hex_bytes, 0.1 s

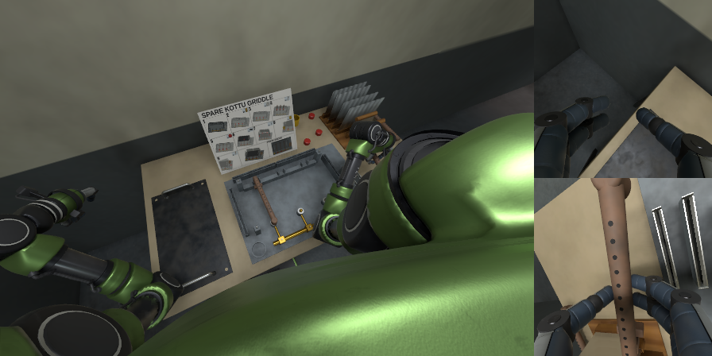R 471 634 445, 34 94 6, -93 35 -15, 15, tips 0 -17 144, 12 15 147, -12 15 146. L -557 514 186, -46 83 31, 48 -6 88, 30, tips 0 24 145, 12 -23 147, -12 -23 147. Base. Camera 770, 0 88 48, 100 0 0

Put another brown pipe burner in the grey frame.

7FE92E7738047E47B1FF7800800800800800800800800800800800800800800800C3E800800800800800800800800800800800800
